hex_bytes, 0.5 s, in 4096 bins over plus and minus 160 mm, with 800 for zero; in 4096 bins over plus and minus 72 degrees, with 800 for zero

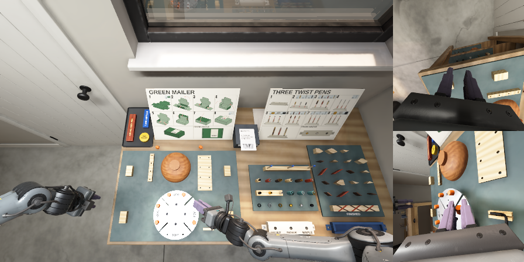R 8 849 -8, -65 63 43, 72 68 10, 15. L -431 822 4, 0 100 0, 40 0 92, 27. Base. Head 0 69. Camera 1813, 0 93 36, 100 0 0

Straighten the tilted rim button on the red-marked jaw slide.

79F7667E68C79812CDFEB800800800800800800B7A800800800800800
